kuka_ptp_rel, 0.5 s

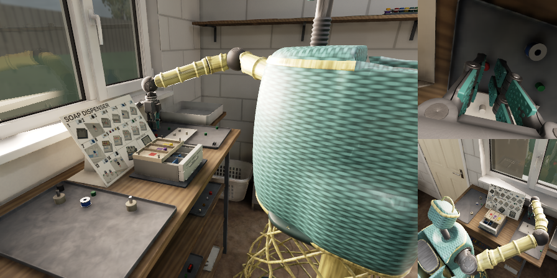R joints 104 28 63 76 -72 -74 27, 895 -143 964, -1 0 -100, 28 -96 0, 17. Torso joints 672. Base. Camera -110 729 1397, 54 -76 -37, -81 -58 -1

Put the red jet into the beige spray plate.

PTP_REL {A1 -0.21, A2 0.24, A3 -0.59, A4 0.80, A5 -0.36, A6 1.14, A7 0.96}
GRIP(26.0)
